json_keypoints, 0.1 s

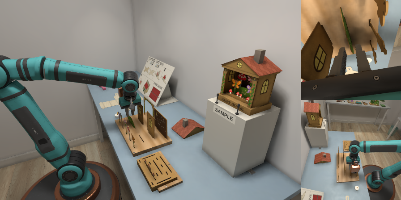R 415 -59 74, 5 30 -95, -99 11 -2, 20. Camera 66 -889 587, 46 78 -44, 85 -52 -3
{"arm": {"points": [409.3, -94.5, 188.1, 435.5, -61.2, 74.0, 395.4, -56.7, 73.3]}}

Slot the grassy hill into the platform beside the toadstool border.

{"arm": {"points": [409.5, -93.3, 184.1, 436.2, -59.5, 70.3, 396.0, -55.0, 69.4]}}
